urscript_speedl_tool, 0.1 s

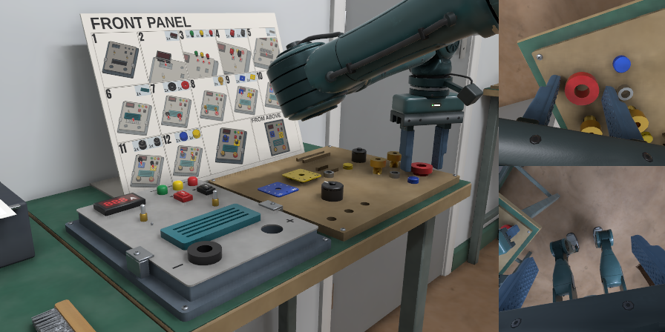R 527 -1 836, 0 100 0, 99 0 15, 110. L 302 249 796, 0 100 0, -98 0 -21, 50. Base. Camera 269, 0 30 95, 100 1 0

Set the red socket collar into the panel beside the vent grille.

speedl(in_tool([0.000, 0.000, 0.000, 0.00, 0.00, 0.00]), a=5) # right
rq_move(0) # right
speedl(in_tool([0.000, 0.000, 0.000, 0.00, 0.00, -0.08]), a=5) # left
rq_move(232) # left
set_base([0.000, 0.000, 0.00])
